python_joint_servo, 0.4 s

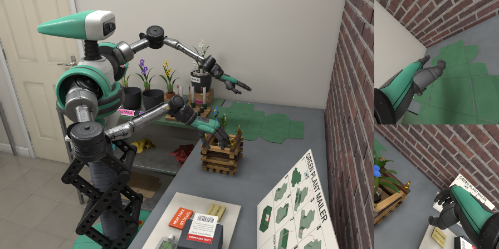R joints 57 75 -58 125 37 -67 66, 504 -285 1054, 23 -3 -97, 96 -17 23, 41, tips 15 19 124, 21 75 125, 4 75 125, -12 76 122, -28 78 109. L joints 116 41 -132 85 69 -41 66, 643 254 1030, 10 2 -100, -99 -13 -10, 54, tips 61 -81 84, 27 -145 95, 4 -154 102, -9 -35 65, -16 -31 75. Torso joints 332. Base. Camera 408 -1286 1650, -1 89 -45, 100 -1 -4
right.servo_j([0.991, 1.309, -1.012, 2.183, 0.639, -1.169, 1.146])
right.gripper.move(0.041)
right.move_thumb(0.015, 0.019, 0.124)
right.move_index(0.021, 0.075, 0.125)
right.move_middle(0.004, 0.075, 0.125)
right.move_ring(-0.012, 0.076, 0.122)
right.move_little(-0.028, 0.078, 0.109)
left.servo_j([2.028, 0.716, -2.300, 1.476, 1.211, -0.708, 1.156])
left.gripper.move(0.054)
left.move_thumb(0.061, -0.081, 0.084)
left.move_index(0.027, -0.145, 0.095)
left.move_middle(0.004, -0.154, 0.102)
left.move_ring(-0.009, -0.035, 0.065)
left.move_little(-0.016, -0.031, 0.075)
torso.move(0.332)
base.move(0.000, 0.000, 0.000)

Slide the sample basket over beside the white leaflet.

right.servo_j([1.016, 0.994, -1.094, 2.291, 0.387, -1.570, 1.364])
right.move_ring(-0.012, 0.075, 0.122)
right.move_little(-0.027, 0.078, 0.109)
left.move_thumb(0.060, -0.080, 0.085)
left.move_index(0.027, -0.144, 0.095)
left.move_ring(-0.009, -0.033, 0.067)
left.move_little(-0.014, -0.031, 0.071)
